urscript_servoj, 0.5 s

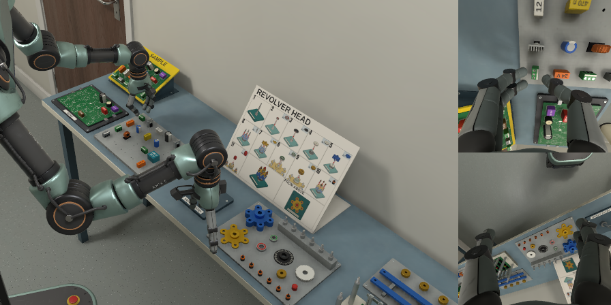R joints 21 21 93 22 -114 -89, 509 -358 244, 0 0 -100, 0 100 0, 126, tips 0 -75 146, 12 74 147, -12 74 147. L joints 17 21 61 20 -78 15, 493 420 46, 3 1 -100, -90 -43 -4, 23, tips 0 21 146, 12 -20 147, -12 -19 147. Torso joints 926. Base. Camera 229 -1244 1245, 27 72 -64, 95 -30 6
servoj([0.3711, 0.3688, 1.6226, 0.3773, -1.9895, -1.5504]) # right
rq_move(0) # right
set_thumb([0.000, -0.075, 0.146]) # right
set_index([0.012, 0.074, 0.147]) # right
set_middle([-0.012, 0.074, 0.147]) # right
servoj([0.2882, 0.3679, 1.0728, 0.3499, -1.3542, 0.2682]) # left
rq_move(209) # left
set_thumb([0.000, 0.021, 0.146]) # left
set_index([0.012, -0.020, 0.147]) # left
set_middle([-0.012, -0.019, 0.147]) # left
set_torso([0.926])
set_base([0.000, 0.000, 0.0000])

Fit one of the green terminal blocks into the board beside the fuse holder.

servoj([0.3725, 0.3681, 1.6203, 0.3765, -1.9892, -1.5512]) # right
servoj([0.3098, 0.3530, 0.9897, 0.3385, -1.2927, 0.2481]) # left
set_index([0.012, -0.019, 0.147]) # left
set_middle([-0.012, -0.018, 0.147]) # left
set_base([0.000, 0.000, -0.0005])
